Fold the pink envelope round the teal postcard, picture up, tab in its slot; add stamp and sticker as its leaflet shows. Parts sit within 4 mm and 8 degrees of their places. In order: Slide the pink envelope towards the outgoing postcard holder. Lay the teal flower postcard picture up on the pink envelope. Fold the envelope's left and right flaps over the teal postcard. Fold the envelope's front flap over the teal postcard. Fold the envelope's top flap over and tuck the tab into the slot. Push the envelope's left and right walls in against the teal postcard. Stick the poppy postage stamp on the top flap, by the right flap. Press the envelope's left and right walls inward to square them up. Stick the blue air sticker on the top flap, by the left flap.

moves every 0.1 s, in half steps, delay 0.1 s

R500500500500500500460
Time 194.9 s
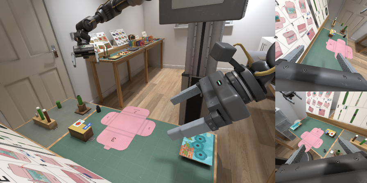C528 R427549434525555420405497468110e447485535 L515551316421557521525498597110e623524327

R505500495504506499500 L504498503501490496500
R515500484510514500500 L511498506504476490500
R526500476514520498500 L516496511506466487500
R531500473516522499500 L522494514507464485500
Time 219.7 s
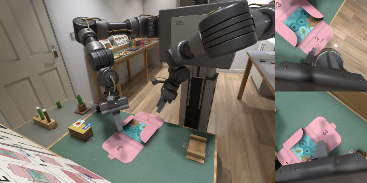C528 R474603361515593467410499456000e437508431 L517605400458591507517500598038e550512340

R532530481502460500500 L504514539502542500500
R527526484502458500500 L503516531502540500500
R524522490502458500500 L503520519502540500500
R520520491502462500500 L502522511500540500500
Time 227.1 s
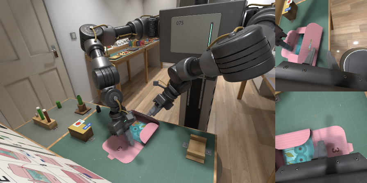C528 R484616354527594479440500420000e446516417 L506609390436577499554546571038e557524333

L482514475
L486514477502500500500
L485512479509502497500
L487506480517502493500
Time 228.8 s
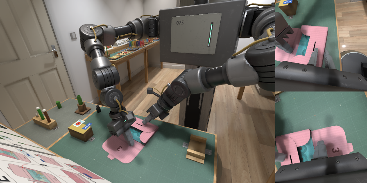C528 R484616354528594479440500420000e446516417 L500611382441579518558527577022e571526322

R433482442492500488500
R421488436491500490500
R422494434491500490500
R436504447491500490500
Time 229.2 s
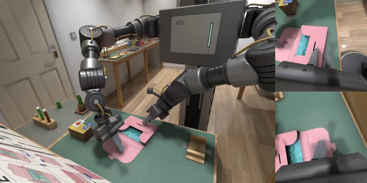C528 R472613344535590474440500420000e446518417 L500611382441579518558527577022e571526322

R454512460491500490500
R477512480
hold
hold
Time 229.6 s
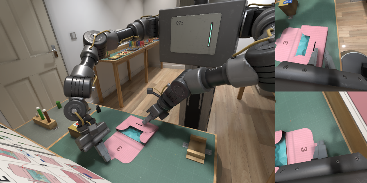C528 R463614335540587470440500420000e450523413 L500611382441579518558526577022e571526322

hold
R500510500
R502516502
R505514505
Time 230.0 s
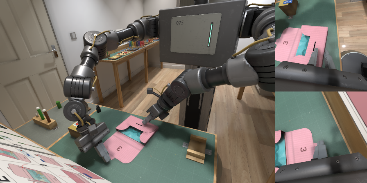C528 R463614335540587470440500420000e450523413 L500611382441579518558527577022e571526322

R505504505
R505502507
R505502507
R503496505
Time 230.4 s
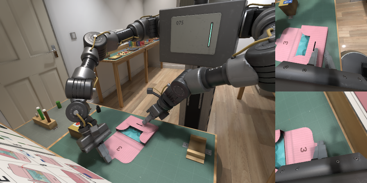C528 R463616336540587469440499420000e450524414 L500611382441579518558527577022e571526322

R503490505
R503484505
R505480505
R505480505
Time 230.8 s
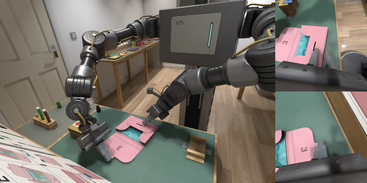C528 R463614337539587469440499420000e449523415 L500611382441579518558526577022e571526322

R505482505
R505486505
hold
R499508496
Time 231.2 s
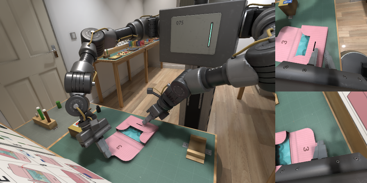C528 R464610337539587469440499420000e447520416 L500611382441579518558526577022e571526322

R493520491
R493530491
R497530495
R500522500
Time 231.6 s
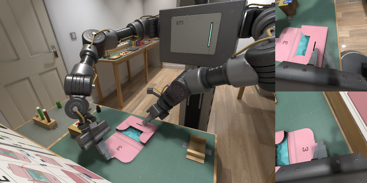C528 R463613336540587470440500420000e449522414 L500611382441579518558526577022e571526322

R501508504
R503498505
R503494505
R503492505
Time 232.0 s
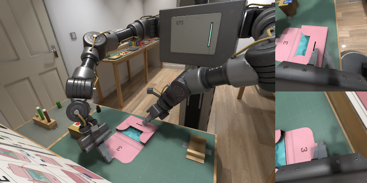C528 R464616337540587470440500420000e449524414 L500611382441579518558526577022e571526322

R503492505
R505492505
R505494507
R509498510
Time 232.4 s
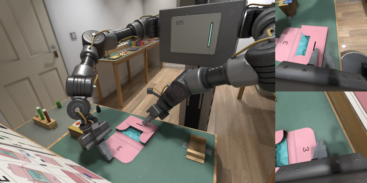C528 R464614338540587470440500420000e448522415 L500611382441579518558526577022e571526322

R510500512
R510504512
R508508512
R508510512
